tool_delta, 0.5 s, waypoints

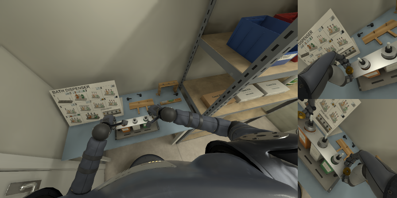R 27 626 292, 1 100 0, -53 0 85, 31, tips 16 24 124, 23 70 125, 6 71 125, -10 40 65, -22 39 58. L -225 626 232, 1 100 0, 35 -1 -94, 26, tips 14 -27 124, 23 -69 125, 6 -68 125, -10 -40 64, -21 -39 58. Base. Camera 763, 0 82 58, 100 0 0

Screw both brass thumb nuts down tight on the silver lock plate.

R501501499500501451489t500509499i500494499m500494499r500500499l501500500 L499497500501499530480t502484495i499507498m500507498r500500499l500500499 B500500500
